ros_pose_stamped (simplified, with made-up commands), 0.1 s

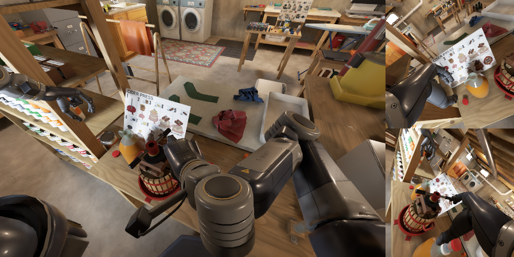R 299 80 1136, 26 16 -95, 82 49 30, 96, tips 15 -12 123, 24 106 124, 6 106 126, -10 40 66, -21 39 60. L 480 470 1121, -2 -14 -99, -95 30 -3, 37, tips 15 -21 124, 24 -73 126, 6 -73 125, -10 -40 66, -21 -39 60. Base. Camera 112 12 1493, 67 8 -74, 12 -99 0
right_pose: {position: {x: 0.2992, y: 0.0799, z: 1.1365}, orientation: {x: 0.488, y: 0.859, z: 0.134, w: 0.073}}
right_gripper: {position: 0.0960}
right_thumb: {thumb_x: 0.0151, thumb_y: -0.0120, thumb_z: 0.1230}
right_index: {index_x: 0.0239, index_y: 0.1061, index_z: 0.1242}
right_middle: {middle_x: 0.0059, middle_y: 0.1063, middle_z: 0.1257}
right_ring: {ring_x: -0.0096, ring_y: 0.0399, ring_z: 0.0662}
right_little: {little_x: -0.0213, little_y: 0.0392, little_z: 0.0601}
left_pose: {position: {x: 0.4798, y: 0.4702, z: 1.1212}, orientation: {x: 0.587, y: -0.806, z: 0.052, w: 0.049}}
left_gripper: {position: 0.0369}
left_thumb: {thumb_x: 0.0151, thumb_y: -0.0210, thumb_z: 0.1245}
left_index: {index_x: 0.0236, index_y: -0.0729, index_z: 0.1257}
left_middle: {middle_x: 0.0061, middle_y: -0.0728, middle_z: 0.1254}
left_ring: {ring_x: -0.0099, ring_y: -0.0400, ring_z: 0.0663}
left_little: {little_x: -0.0214, little_y: -0.0387, little_z: 0.0598}
base: {forward: 0.0000, left: 0.0000, turn_left: 0.000}

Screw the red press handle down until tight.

finished: true
